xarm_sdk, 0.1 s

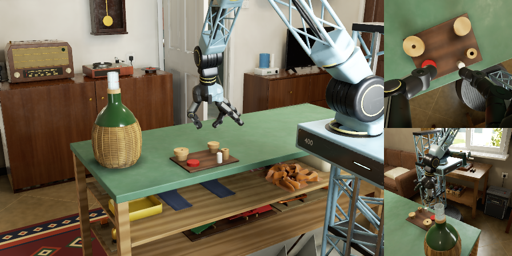R 304 -465 170, -12 -25 -96, -94 34 3, 38, tips 0 -32 176, 30 125 157, 0 29 178, -30 124 157. Base. Camera 992 850 612, -41 -86 -30, -90 43 -1
arm.set_servo_cartesian([303.6, -464.5, 169.7, 178.1, -15.8, -109.5])
arm.set_gripper_position(211)
arm.move_thumb(0.0, -31.7, 175.6)
arm.move_index(30.3, 124.7, 156.7)
arm.move_middle(0.0, 29.3, 177.6)
arm.move_ring(-30.3, 124.3, 157.2)
base.move(0.0, 0.0, 0.0)

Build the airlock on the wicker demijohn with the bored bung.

arm.set_servo_cartesian([275.9, -449.1, 127.5, 177.7, -15.5, -113.4])
arm.set_gripper_position(214)
arm.move_thumb(0.0, -32.0, 175.6)
arm.move_index(30.3, 124.7, 156.6)
arm.move_middle(0.0, 29.7, 177.7)
arm.move_ring(-30.3, 125.1, 156.4)
base.move(0.1, 0.0, 0.0)
